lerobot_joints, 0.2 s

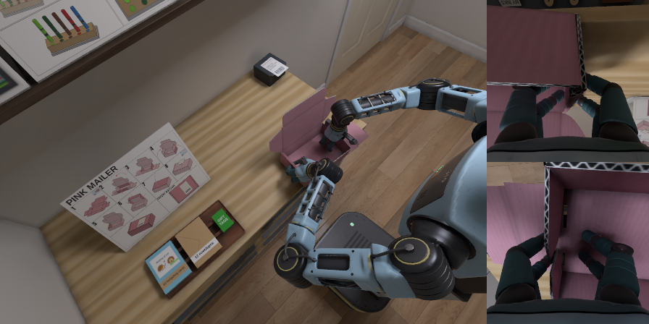R joints 48 33 -68 98 53 -95 -26, 437 -130 820, -1 -7 -100, 10 99 -7, 36, tips 19 -25 131, 19 27 131, -19 25 131, -19 -26 131. L joints 45 37 -78 115 18 -78 -17, 469 83 842, 56 -5 -82, 9 100 0, 6, tips 18 12 128, 19 -10 127, -19 -12 129, -19 11 128. Torso joints 719. Base. Camera 255 477 1774, 37 -27 -89, -71 -70 -8
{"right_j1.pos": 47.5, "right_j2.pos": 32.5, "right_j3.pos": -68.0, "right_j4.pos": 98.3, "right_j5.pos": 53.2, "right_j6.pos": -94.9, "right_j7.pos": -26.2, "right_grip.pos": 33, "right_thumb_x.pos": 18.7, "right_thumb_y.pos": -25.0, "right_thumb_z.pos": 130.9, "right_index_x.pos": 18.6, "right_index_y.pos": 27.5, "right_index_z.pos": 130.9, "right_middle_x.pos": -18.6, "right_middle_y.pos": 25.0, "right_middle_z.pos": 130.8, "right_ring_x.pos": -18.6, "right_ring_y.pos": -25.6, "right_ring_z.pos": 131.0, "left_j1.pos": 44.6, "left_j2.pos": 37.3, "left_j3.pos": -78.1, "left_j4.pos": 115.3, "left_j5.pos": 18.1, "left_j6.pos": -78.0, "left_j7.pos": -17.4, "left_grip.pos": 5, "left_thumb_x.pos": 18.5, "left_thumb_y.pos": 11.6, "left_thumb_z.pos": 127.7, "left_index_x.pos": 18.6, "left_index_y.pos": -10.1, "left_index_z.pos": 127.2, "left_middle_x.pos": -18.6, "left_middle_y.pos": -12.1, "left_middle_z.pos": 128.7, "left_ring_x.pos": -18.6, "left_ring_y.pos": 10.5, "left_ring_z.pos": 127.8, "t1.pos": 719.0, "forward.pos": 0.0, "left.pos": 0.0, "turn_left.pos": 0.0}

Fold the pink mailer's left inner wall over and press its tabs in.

{"right_j1.pos": 48.1, "right_j2.pos": 30.8, "right_j3.pos": -68.6, "right_j4.pos": 94.0, "right_j5.pos": 53.7, "right_j6.pos": -95.9, "right_j7.pos": -27.6, "right_grip.pos": 31, "right_thumb_x.pos": 18.7, "right_thumb_y.pos": -25.3, "right_thumb_z.pos": 131.0, "right_index_x.pos": 18.6, "right_index_y.pos": 25.1, "right_index_z.pos": 131.6, "right_middle_x.pos": -18.6, "right_middle_y.pos": 25.4, "right_middle_z.pos": 130.9, "right_ring_x.pos": -18.6, "right_ring_y.pos": -25.5, "right_ring_z.pos": 131.0, "left_j1.pos": 39.9, "left_j2.pos": 39.2, "left_j3.pos": -82.4, "left_j4.pos": 116.9, "left_j5.pos": -4.3, "left_j6.pos": -73.0, "left_j7.pos": -8.5, "left_grip.pos": 0, "left_thumb_x.pos": 18.4, "left_thumb_y.pos": 8.7, "left_thumb_z.pos": 126.3, "left_index_x.pos": 18.6, "left_index_y.pos": -5.0, "left_index_z.pos": 125.3, "left_middle_x.pos": -18.6, "left_middle_y.pos": -3.7, "left_middle_z.pos": 124.7, "left_ring_x.pos": -18.6, "left_ring_y.pos": 8.4, "left_ring_z.pos": 126.7, "t1.pos": 718.7, "forward.pos": 0.0, "left.pos": 0.0, "turn_left.pos": 0.0}
